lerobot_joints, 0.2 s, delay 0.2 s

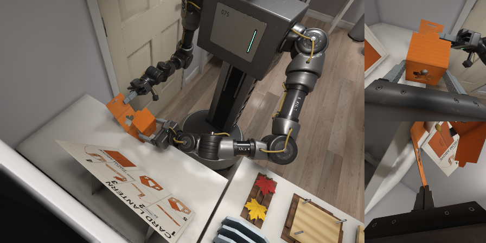R joints -8 9 -8 121 1 -22 43, 550 -225 890, 99 14 0, -12 80 59, 0. L joints 54 22 -70 86 -32 7 -129, 564 -64 860, 14 -93 -34, -99 -15 0, 89. Torso joints 692. Base. Camera 875 316 1592, -48 -33 -81, -65 76 7
{"right_j1.pos": -7.6, "right_j2.pos": 8.5, "right_j3.pos": -8.1, "right_j4.pos": 121.1, "right_j5.pos": 1.2, "right_j6.pos": -22.3, "right_j7.pos": 43.1, "right_grip.pos": 0, "left_j1.pos": 54.0, "left_j2.pos": 22.5, "left_j3.pos": -69.6, "left_j4.pos": 85.7, "left_j5.pos": -32.0, "left_j6.pos": 7.4, "left_j7.pos": -129.2, "left_grip.pos": 81, "t1.pos": 692.2, "forward.pos": 0.0, "left.pos": 0.0, "turn_left.pos": 0.0}

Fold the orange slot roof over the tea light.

{"right_j1.pos": -6.9, "right_j2.pos": 5.6, "right_j3.pos": -11.8, "right_j4.pos": 123.6, "right_j5.pos": 4.6, "right_j6.pos": -25.7, "right_j7.pos": 20.5, "right_grip.pos": 0, "left_j1.pos": 54.0, "left_j2.pos": 22.4, "left_j3.pos": -69.6, "left_j4.pos": 85.6, "left_j5.pos": -32.0, "left_j6.pos": 7.6, "left_j7.pos": -129.4, "left_grip.pos": 79, "t1.pos": 692.2, "forward.pos": 0.1, "left.pos": 0.0, "turn_left.pos": 0.0}
